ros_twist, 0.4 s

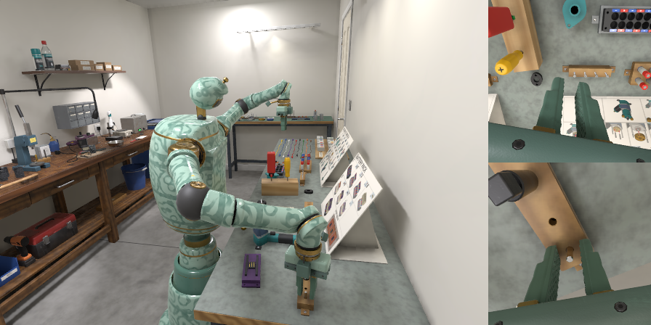R 473 -488 39, -1 -1 -100, 94 -33 0, 23. L 403 406 326, 0 0 -100, 30 96 0, 14. Base. Camera 419 -1145 613, -15 94 -29, 99 14 -4

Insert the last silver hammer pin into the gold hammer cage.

right_twist: {linear: {x: 0.001, y: 0.000, z: -0.003}, angular: {x: 0.00, y: 0.01, z: 0.00}}
right_gripper: {position: 0.000}
left_twist: {linear: {x: 0.000, y: 0.000, z: 0.000}, angular: {x: 0.00, y: 0.00, z: 0.00}}
left_gripper: {position: 0.014}
cmd_vel: {linear: {x: 0.000, y: 0.000}, angular: {z: 0.000}}
